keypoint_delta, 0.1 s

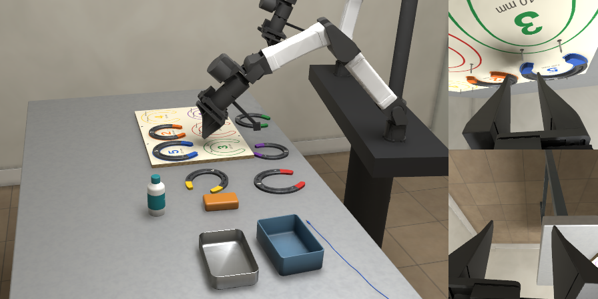R 212 673 2220, -38 92 -4, 10 0 -100, 75. L -37 726 1590, -69 72 3, -4 0 -100, 35. Camera 778, 1 44 90, 100 -2 0

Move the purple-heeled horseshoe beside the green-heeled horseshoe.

R500500500500500500500500500 L534490514527520486518520486
